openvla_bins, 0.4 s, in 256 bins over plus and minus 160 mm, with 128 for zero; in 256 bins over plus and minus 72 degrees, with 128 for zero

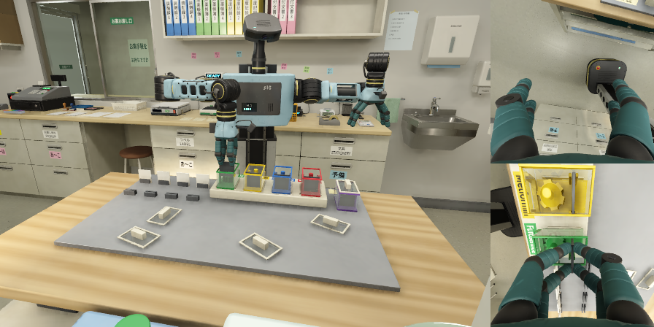R -59 -8 903, -1 94 33, -16 32 -93, 0, tips 18 -7 131, 19 8 131, -19 7 131, -19 -8 130. L 477 -158 1087, 0 94 34, -100 -1 0, 112, tips 19 66 131, 19 -66 131, -19 -66 131, -19 66 131. Base. Camera 1281, 0 -94 -34

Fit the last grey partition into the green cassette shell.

128 136 131 128 128 128 0 128 128 128 128 128 128 128 128 128 128 128 128 128 128 128 128 128 128 255 128 128 128 128 128 128 128 128 128 128 128 128 128 128 128
